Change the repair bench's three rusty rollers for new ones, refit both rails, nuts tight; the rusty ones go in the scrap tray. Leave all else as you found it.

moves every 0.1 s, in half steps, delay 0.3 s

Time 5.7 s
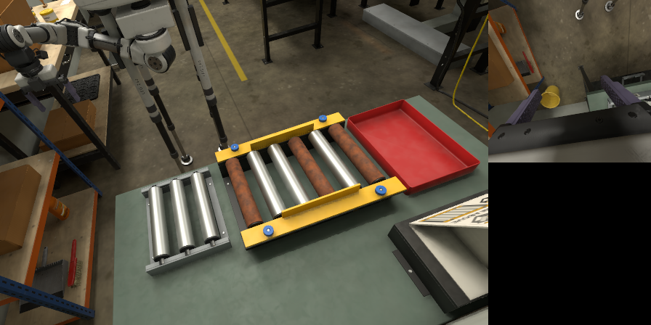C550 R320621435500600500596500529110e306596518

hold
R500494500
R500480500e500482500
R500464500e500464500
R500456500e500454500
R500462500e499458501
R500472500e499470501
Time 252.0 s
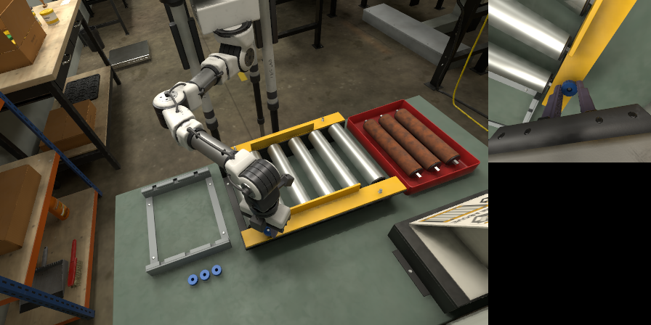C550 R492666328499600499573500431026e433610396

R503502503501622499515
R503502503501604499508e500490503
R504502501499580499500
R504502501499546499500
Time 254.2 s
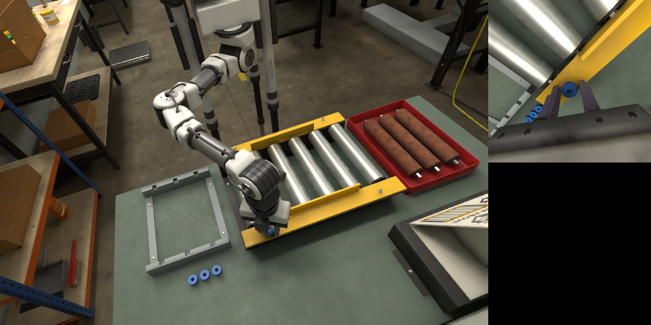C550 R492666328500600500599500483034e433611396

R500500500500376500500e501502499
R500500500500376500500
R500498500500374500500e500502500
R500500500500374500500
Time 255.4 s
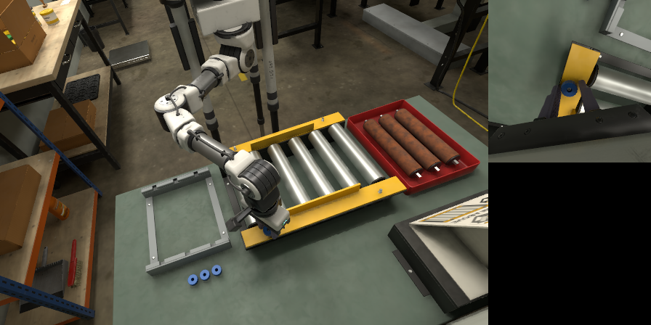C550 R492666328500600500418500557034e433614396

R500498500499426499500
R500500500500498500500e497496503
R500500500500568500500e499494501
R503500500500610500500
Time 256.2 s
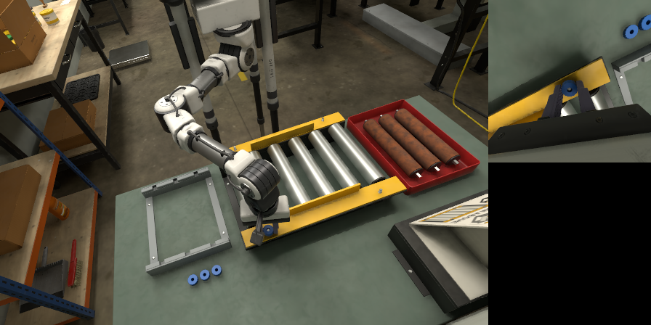C550 R492666328500600500400500507027e433615396

R500500500501624499500e499494501
R501500501501626499500
R501500501500626500500e499496501
R500500503501626501500
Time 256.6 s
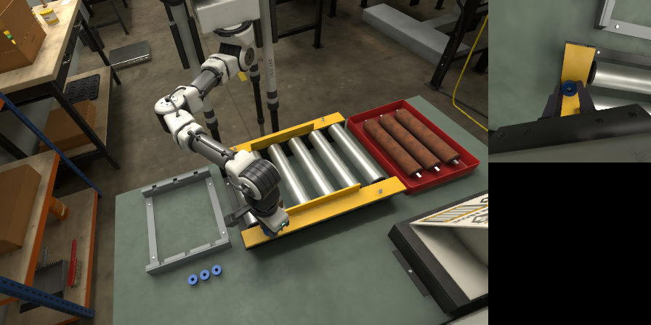C550 R492666328500600500444500583027e433614396

R500500503503626500500e501490501
R500500503501624499500
R500500503501624501500
R500502503503626500500e500496500
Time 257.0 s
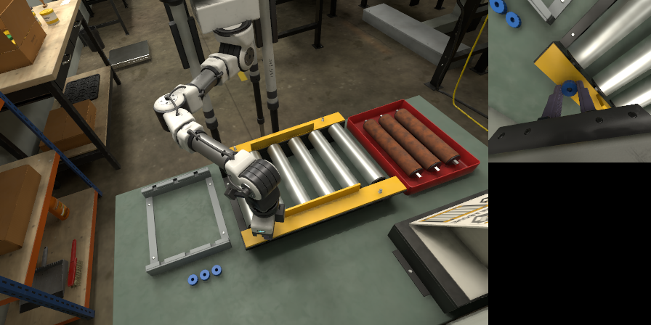C550 R492666328500600499530501595027e433613396

R502502504501626499500
R502502504500624500500e500492500
R502502504501624499500
R502502504501626499500e501492499
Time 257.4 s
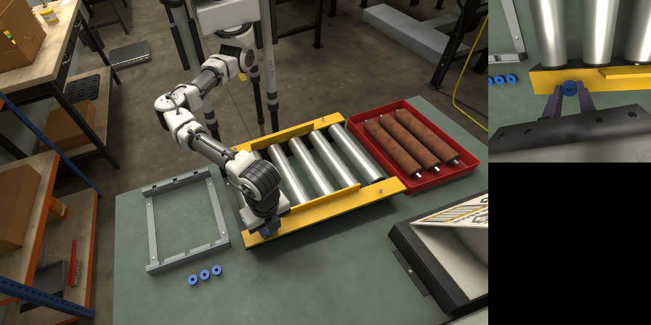C550 R492666328500600500593500536027e433612396

R502500504501626499500
R503502503501624499500
R503502503501624499500e499498501
R503502503501626499500
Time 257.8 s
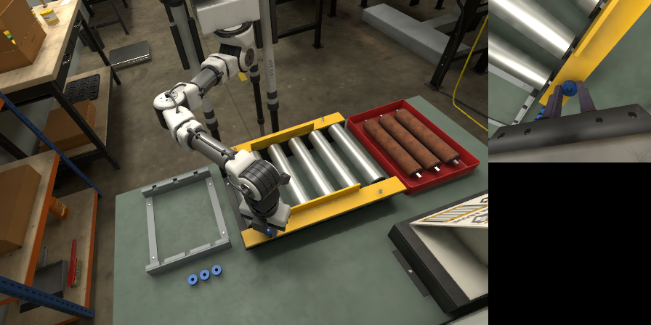C550 R492666328499600500586500449027e433611396

R503502503501622499514e497492503
R503502503500604500508
R504502501500572500500
R504502501501502499500
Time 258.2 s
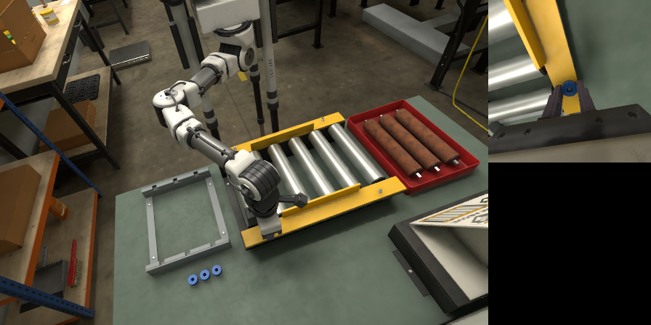C550 R492666328499600500514500401027e433610396

R504500501500432497500e501500499
R500500500499392499500
R497500500500378500500
R500500500500374500500e501504499
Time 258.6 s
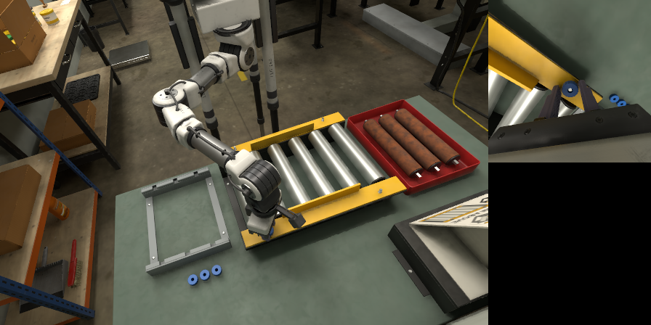C550 R492666328500600500475500403035e434609396

R500500500500374500500
R500498500500376500500
R500500500500376500500e501504499
R500500500499374499500
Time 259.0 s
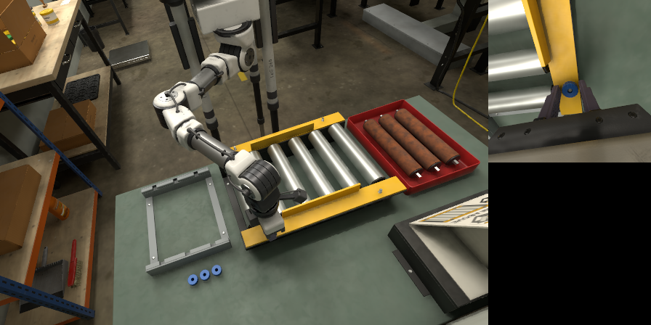C550 R492666328500600500558500419035e433611396

R500500500499374499500e497504500
R500500500500376500500
R500500500500376500500e500504500
R500502500500374500500
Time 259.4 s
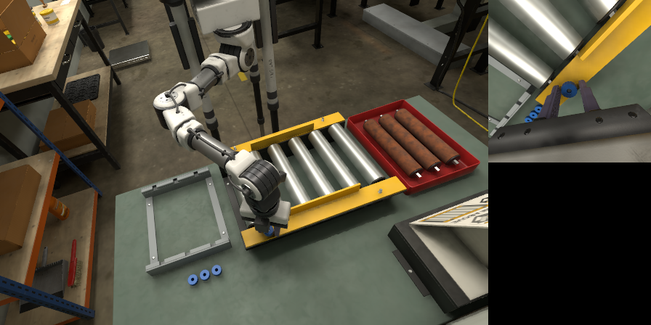C550 R492666328500600500599500483035e433612396

R500500500500374500500e503500500
R500500500500374500500
R500500500499376501500e500502500
R500498500499376499500
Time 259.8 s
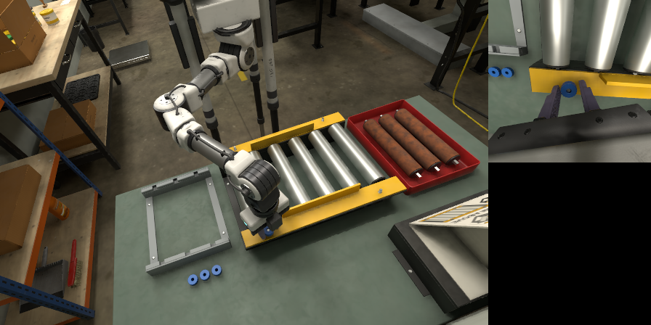C550 R492666328500600500574500567035e433613396

R500500500500374500500e501500499
R500502500500374500500
R501500499500374500500e501496501
R500500500499376499500
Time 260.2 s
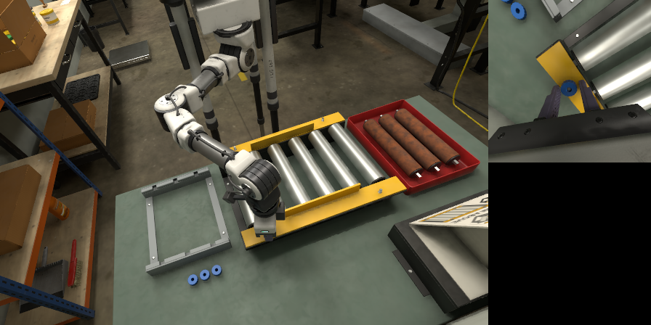C550 R492666328501600500483500599035e433614396

R500498500499376499500e497502500
R500498500500376500500
R500502500499378501480e500500500
R500504500500396500500
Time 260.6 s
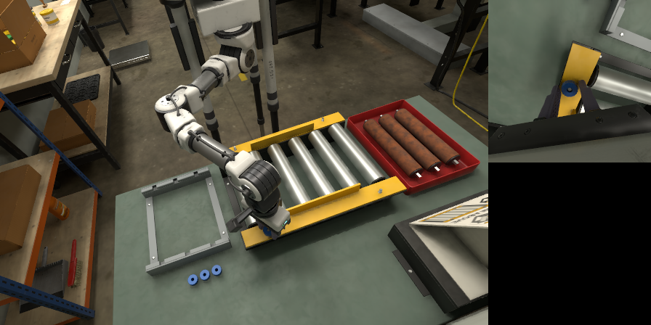C550 R492666328500600500412500548035e433615396

R500500500500420500500
R500498500500454500500
hold
hold
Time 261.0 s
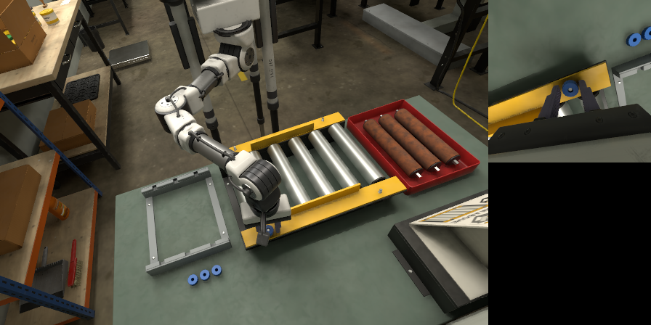C550 R492666328500600500403500477035e433615396

hold
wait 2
R501500501500544500500e499492501
R501500501500588500500
R501500501500616500500e499496501
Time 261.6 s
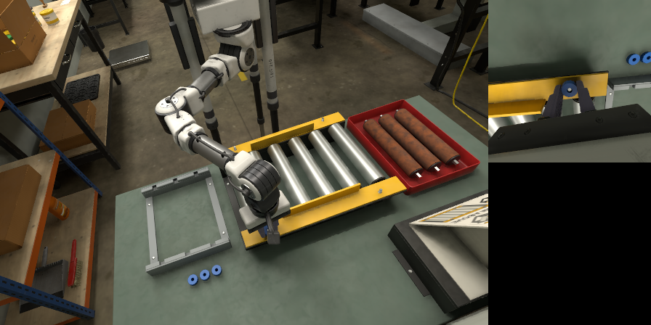C550 R492666328500600500409500458026e433615396

R501500501500624500500
R501500501500626500500e499496501
R501500501500626500500
R501500501500626500500e499494501
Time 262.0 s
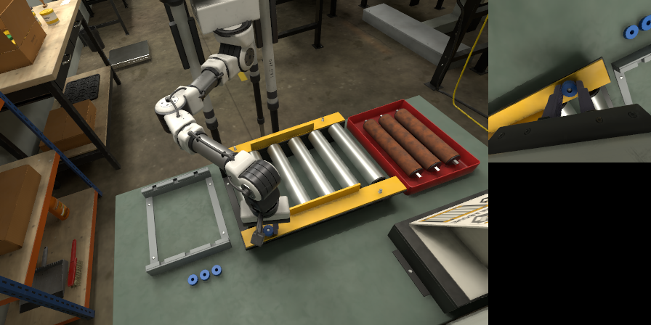C550 R492666328500600500400500507026e433615396

R501500501500626500500
R501500501500626500500e499494501
R501500501500626500500
R501500501500626500500e499494501
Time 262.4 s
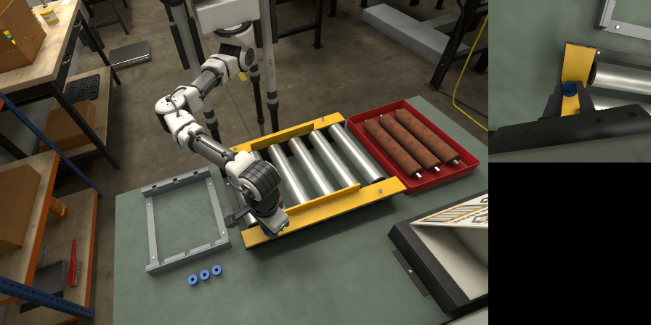C550 R492666328500600500443500582026e433614396

R501500501500626500500
R501500501500626500500e499494501
R501500501500626500500
R500500503500626500500e501492499
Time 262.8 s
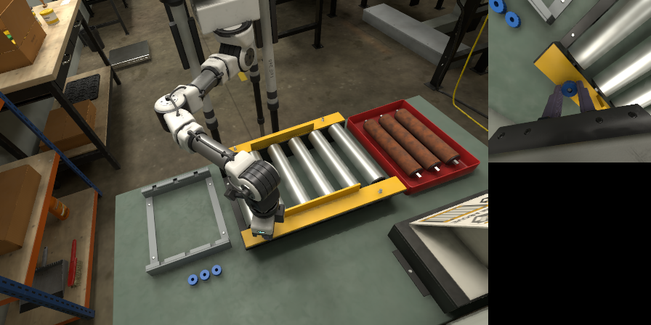C550 R492666328500600500529500596026e433613396

R500500503500626500500
R502500504500626500500e501492499
R503500503500626500500
R503500503501626499500e500496500
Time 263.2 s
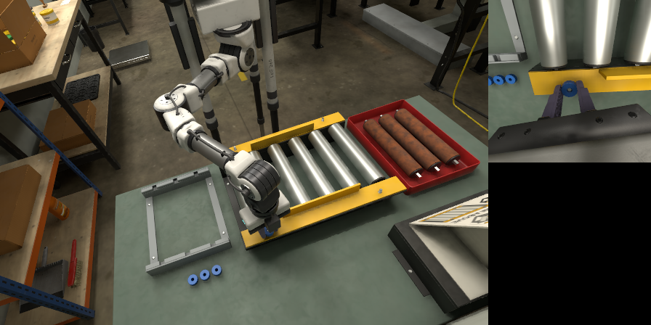C550 R492666328500600500593500537026e433612396

R503500503501626499500
R503500503501626499500e500494500
R503500503501626499500
R503500503501626499500e503488500
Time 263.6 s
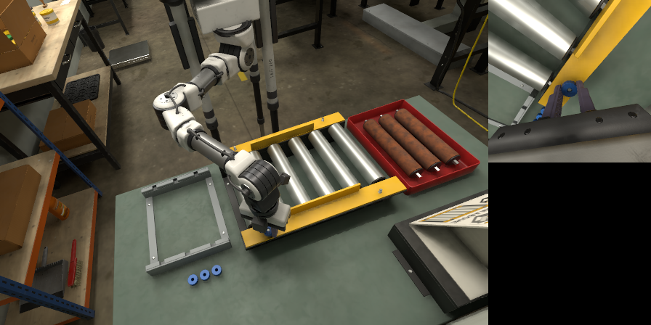C550 R492666328500600499587500450026e433612396

R503500503501624499515
R503500503501606499509
R503500503501574499500
R503500503501502499500e501496499
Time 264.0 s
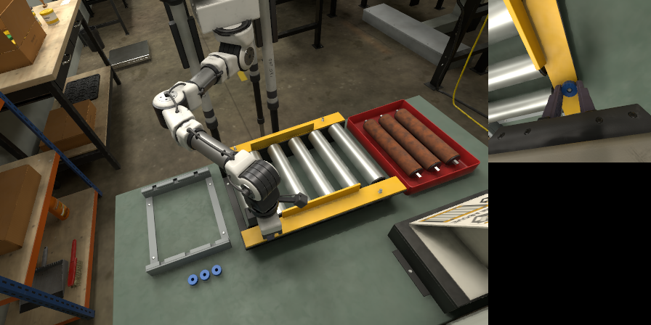C550 R492666328500600500515500401026e433610396

R501500501500432500500e501498499
R500500500500392500500
R500500500500380500500e500508500
R500500500500376500500
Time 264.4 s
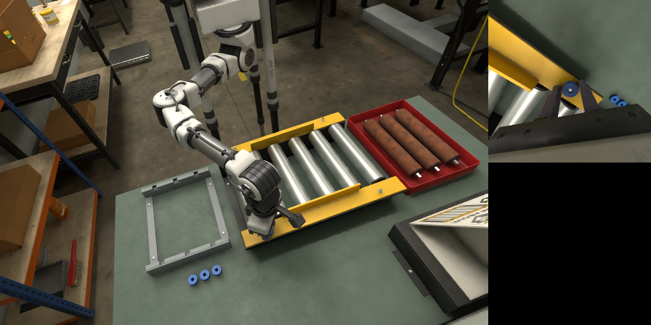C550 R492666328500600500469500405035e433610397

R500500500500374500500e501504499
R500500500501374499500
R500500500500374500500e500502500
R500500500500376500500
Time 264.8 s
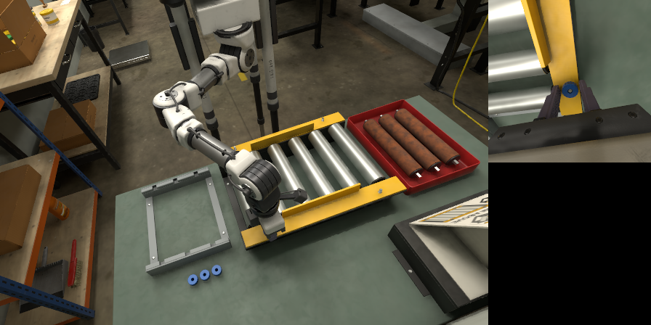C550 R492666328500600500548500412035e433611397

R500500500500376500500e501502499
R500500500500374500500
R500500500500374500500e501502499
R500500500500376500500
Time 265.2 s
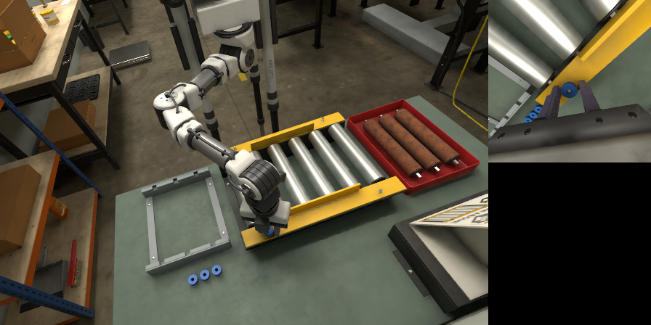C550 R492666328500600500599500483035e433612396

R500500500500376500500e500500500
R500502500500374500500
R500500500500374500500e500502500
R500500500500374500500
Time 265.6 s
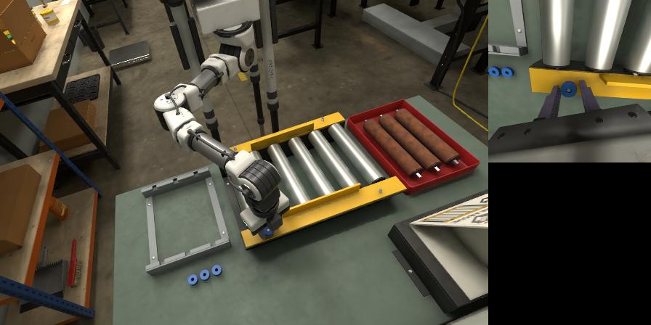C550 R492666328500600500575500567035e433613396

R500498500499376499500e500500500
R500500500499376499500
R500500500500376500500e500502500
R500500500500374500500
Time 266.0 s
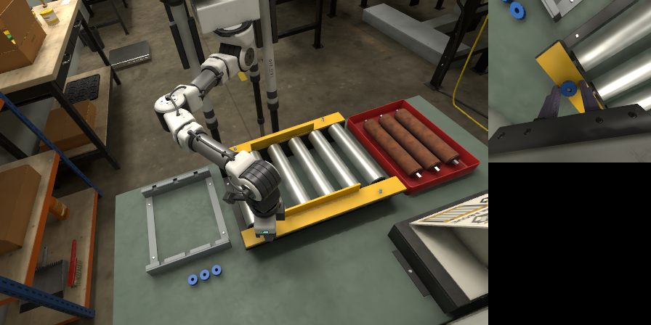C550 R492666328500600500494500600035e433614396

R500502500500374500500e500500500
R500502500500374500500
R500498500499378499480e501496499
R500500500499396499500
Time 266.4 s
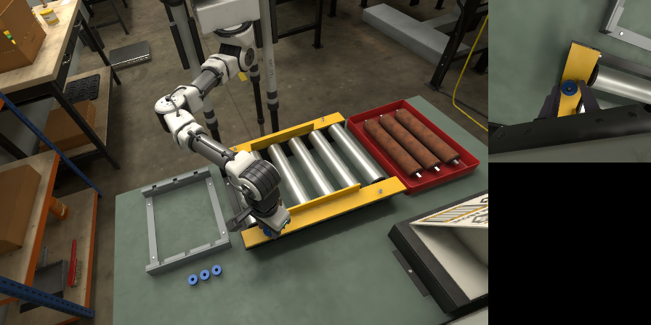C550 R492666328500600500418500558035e433614396

R500500500500428500500
R500500500500498500500
R500500500500568500500e501494499
R503500500500610500500
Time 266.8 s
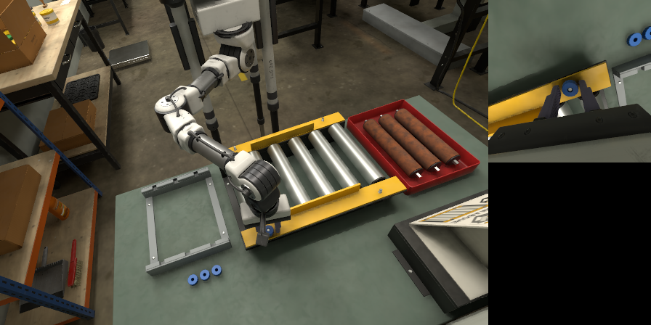C550 R492666328500600500403500477035e433615396

R503500500500622500500
R501500501500624500500e501496499
R501500501500626500500
R501500501500626500500e501492499
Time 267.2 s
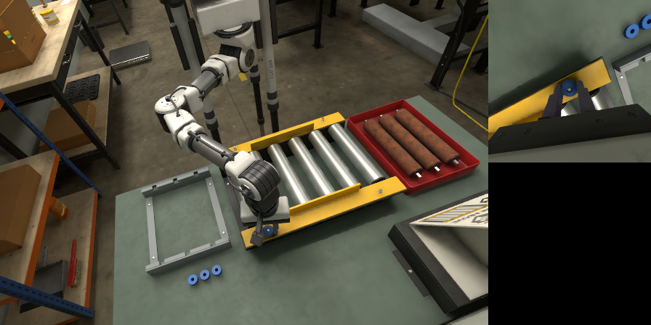C550 R492666328500600500400500508026e433614396

R501500501500624500500
R501500501500624500500
R501500501500626500500e500498500
R500500503500626500500
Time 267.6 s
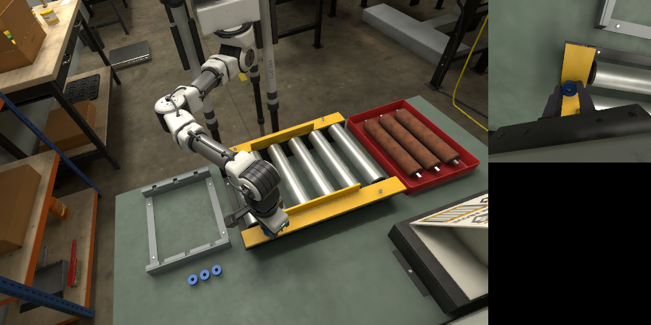C550 R492666328500600500444500583026e433614396

R500500503500626500500e501492499
R500500503501624499500
R500500503501624499500e501492499
R500500503500626500500
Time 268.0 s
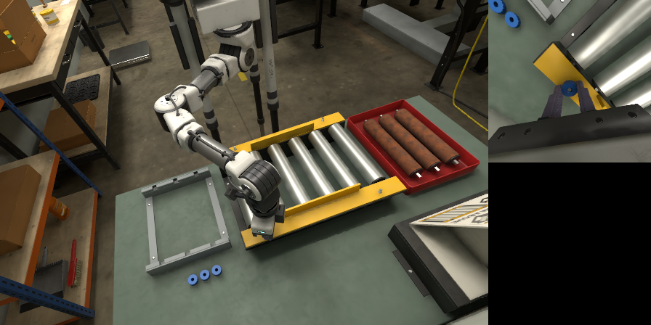C550 R492666328500600500540500591026e433613396

R502500504503626500500
R502500504503624500500e499498501
R502500504501624499500
R502500504501626499500e499492501
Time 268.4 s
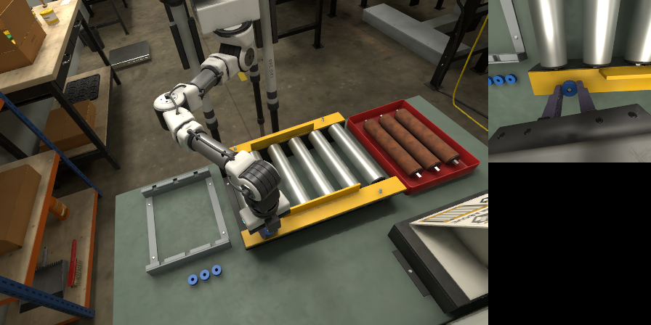C550 R492666327500600499597500525026e433613396

R501500501501622499500
R500500500500490500500
hold
hold
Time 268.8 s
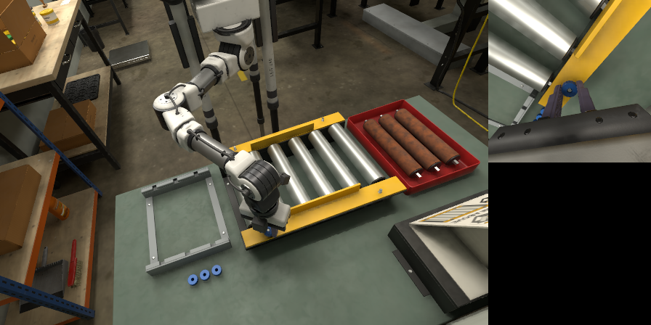C550 R492666328500600500587500450026e433612396

hold
hold
R500500500500514500500
R500500500500530500500e500492500
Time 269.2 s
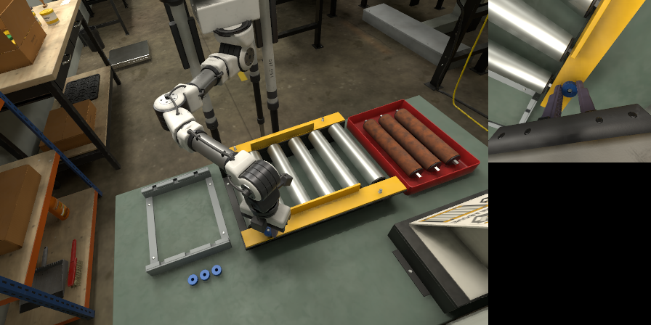C550 R492666328500600500589500453026e433613396

R500500500500540500500
R500500500500540500500
R500500500500526500500
R499500499500512500500
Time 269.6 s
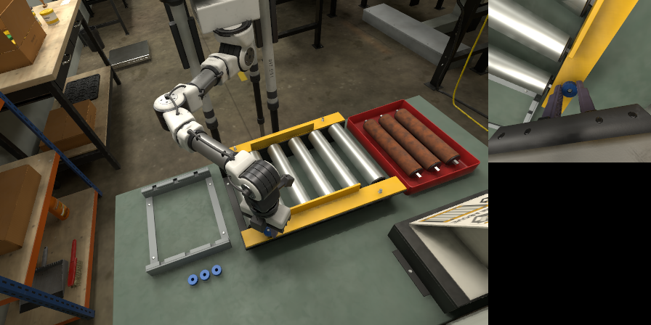C550 R492666328500600500584500446026e433612396

hold
hold
R500500500500504500514
R500500500500504500510
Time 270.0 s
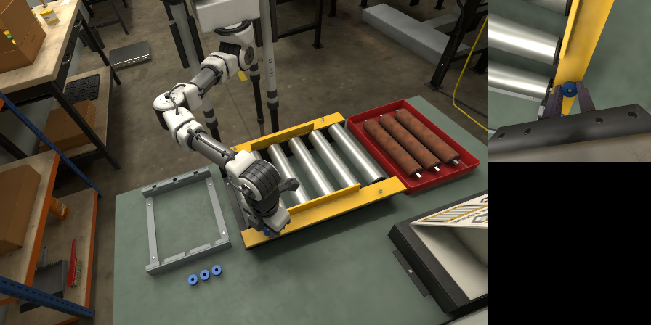C550 R492666328500600500574500433026e433612396

hold
hold
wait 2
R499484499500496500500
R497456497500488500500
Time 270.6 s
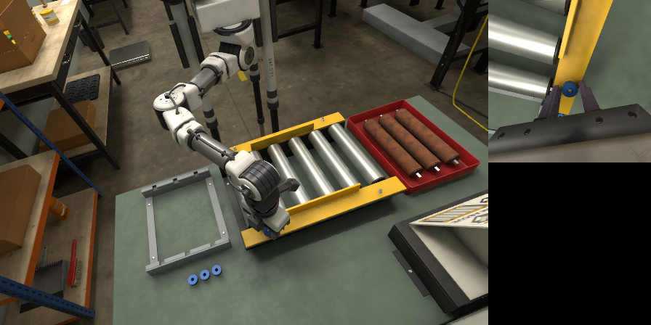C550 R492666328500600500573500432036e433612396

R483444492500466500500
R459456483500434500505e490480507
R437478473500410500500e483486512
R431490471500400500500e483494512
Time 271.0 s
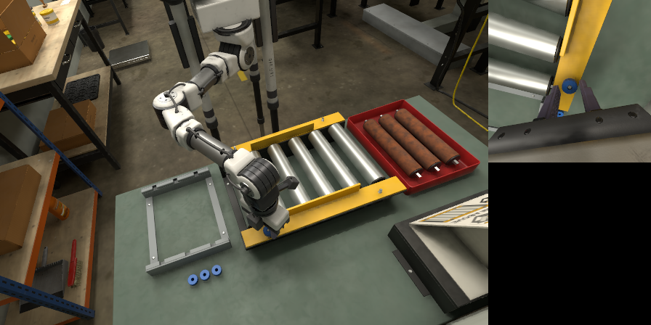C550 R492663328500600500576500434036e433610396

R431496471500400500500e486502509
R433498469500400500497e492508503
R433502469500400500500e493504504
R431506471499398501500
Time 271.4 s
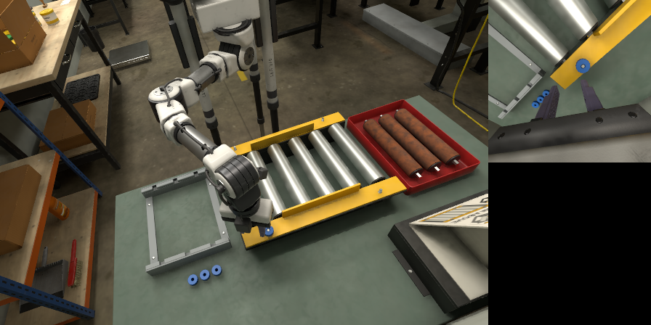C550 R481657323500600500599500486041e431608398

R433512472499398501500
R436522472500400500500
R444538474500400500500e501516499
R457552481499400501500e499520499
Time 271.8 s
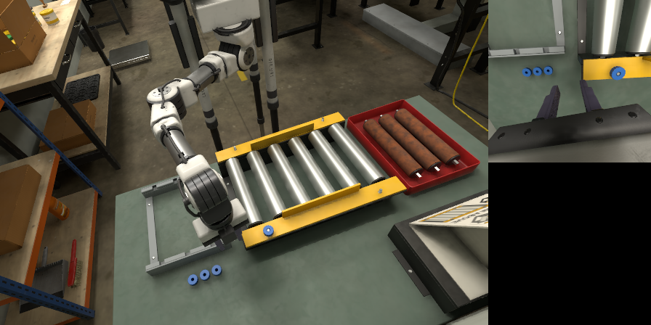C550 R467657317500600500584500555038e429609399

R471562487499400501500e497528503
R483570492500400500500e499538501
R493570496500418500500e499532501
R497564500500450500500e499530501
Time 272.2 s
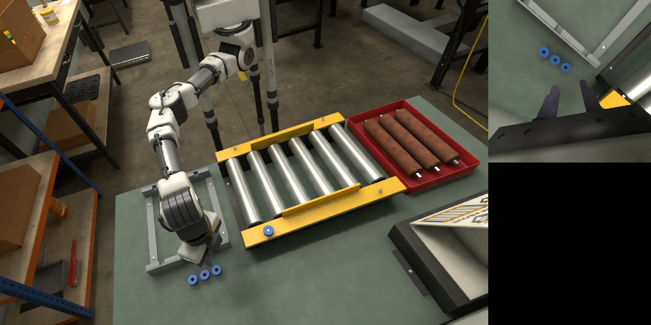C550 R455664312500600500527500596038e429613398

R499546501499478501500
hold
R500504500
hold
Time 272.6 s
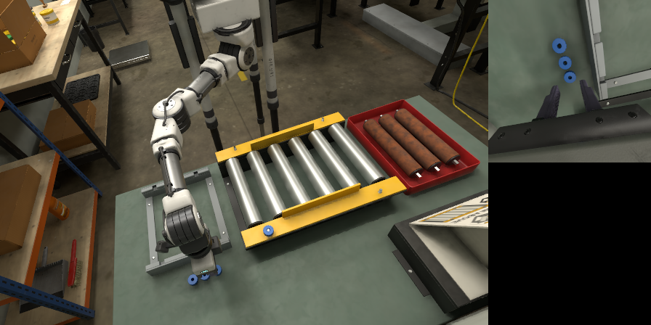C550 R453678311500600501471499596038e429620398

hold
R501524501
R501546501
R501550501
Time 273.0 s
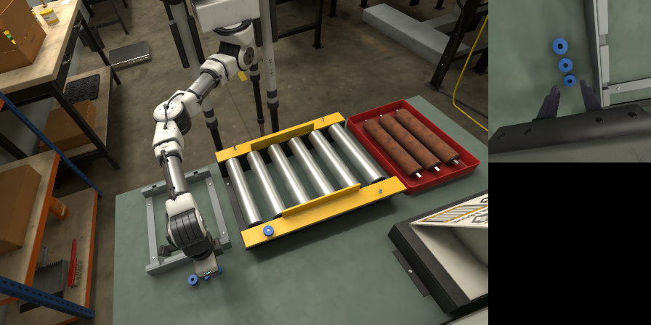C550 R452681311500600500469500595038e429621398

R503534500
R501518501
R500508500
hold
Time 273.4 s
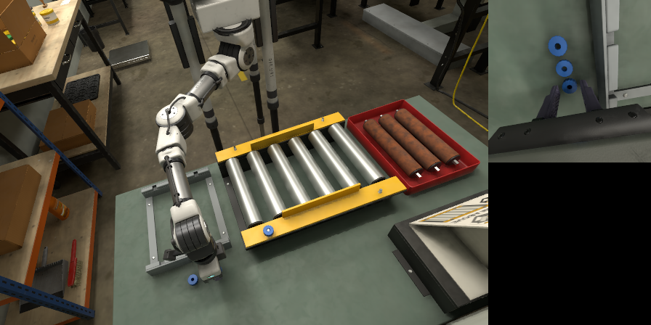C550 R453689311500600500469500595038e429625398

R500502500
R500500500499500499484
hold
hold
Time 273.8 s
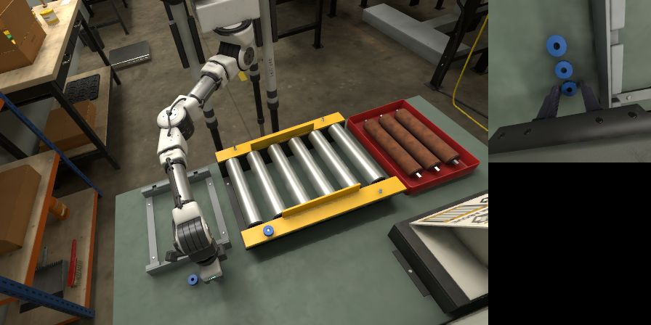C550 R453690311500600500469500595038e430626398

hold
R500502500
hold
hold
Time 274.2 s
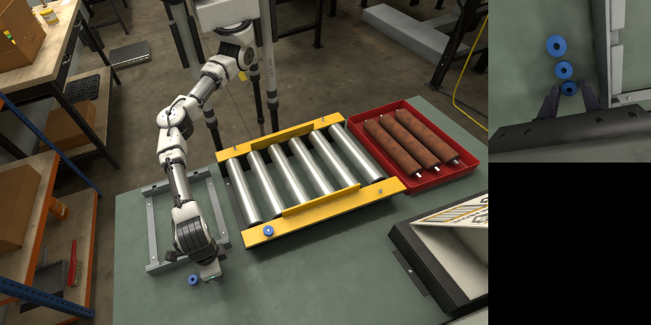C550 R453690311500600500469501595027e429627399

R500502500501500501495
hold
hold
R500468500
R500430500e494458500
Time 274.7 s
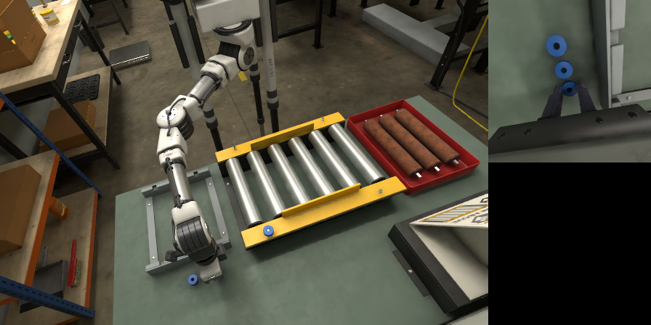C550 R453690311500600500469500595027e429627399

R499396499500488500500e496440499
R503382500501474499500e501440501
R519378507501460499500e504442501
R541388515500450500500e508448497
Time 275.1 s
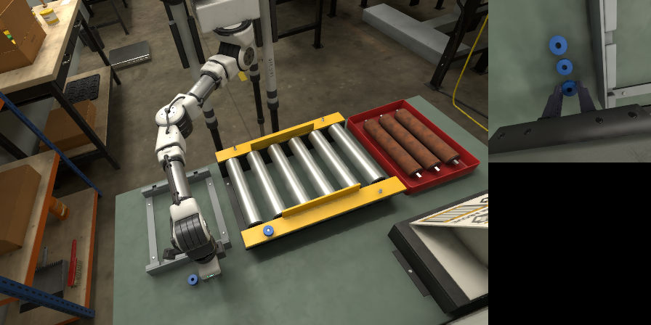C550 R453681311500600500468500595027e429620399

R571418527500446500500e510460496
R598450536500444500500e511470497
R613480541500444500500
R617494542501446499500
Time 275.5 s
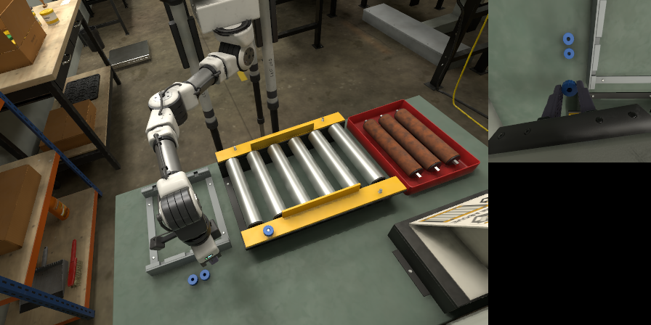C550 R457660313500600500445500584027e429611398

R620498542501446499500e531504482
R620500545501444499500e538496481
R620500545500444500500
R618502544500446500500
